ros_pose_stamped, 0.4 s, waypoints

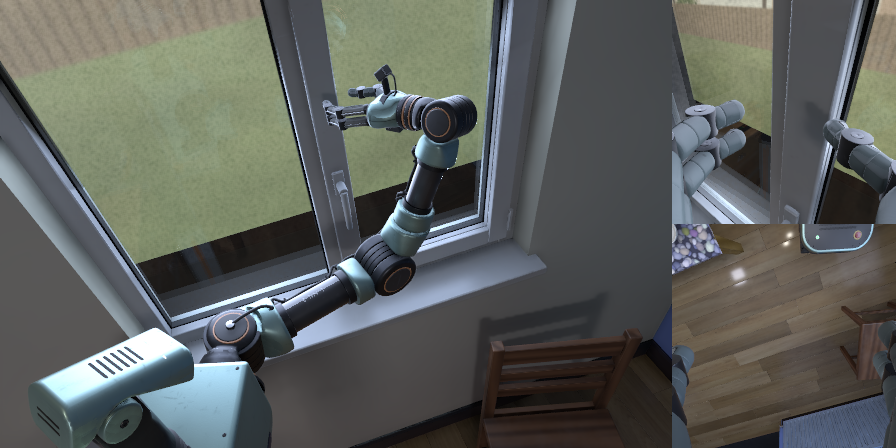R 313 -325 1335, 0 0 -100, 0 100 0, 126, tips 0 -75 146, 12 74 147, -12 74 147. L 295 607 1669, -78 62 -11, 62 78 0, 56, tips 0 37 145, 12 -36 146, -12 -36 146. Camera 373 -221 2123, -12 72 -68, 99 3 -15
right_pose: {position: {x: 0.3135, y: -0.3255, z: 1.3346}, orientation: {x: 0.001, y: -1.000, z: 0.000, w: 0.001}}
right_gripper: {position: 0.1261}
right_thumb: {thumb_x: 0.0000, thumb_y: -0.0749, thumb_z: 0.1456}
right_index: {index_x: 0.0115, index_y: 0.0736, index_z: 0.1467}
right_middle: {middle_x: -0.0115, middle_y: 0.0736, middle_z: 0.1467}
left_pose: {position: {x: 0.2951, y: 0.6070, z: 1.6695}, orientation: {x: -0.247, y: -0.703, z: -0.220, w: 0.630}}
left_gripper: {position: 0.0556}
left_thumb: {thumb_x: 0.0000, thumb_y: 0.0371, thumb_z: 0.1455}
left_index: {index_x: 0.0115, index_y: -0.0357, index_z: 0.1464}
left_middle: {middle_x: -0.0115, middle_y: -0.0356, middle_z: 0.1464}

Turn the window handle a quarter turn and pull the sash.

right_pose: {position: {x: 0.3140, y: -0.3257, z: 1.3350}, orientation: {x: 0.001, y: -1.000, z: 0.000, w: 0.000}}
left_pose: {position: {x: 0.2950, y: 0.6113, z: 1.6715}, orientation: {x: -0.253, y: -0.704, z: -0.221, w: 0.625}}
left_gripper: {position: 0.0562}
left_thumb: {thumb_x: 0.0000, thumb_y: 0.0375, thumb_z: 0.1454}
left_index: {index_x: 0.0115, index_y: -0.0355, index_z: 0.1469}
left_middle: {middle_x: -0.0115, middle_y: -0.0355, middle_z: 0.1469}
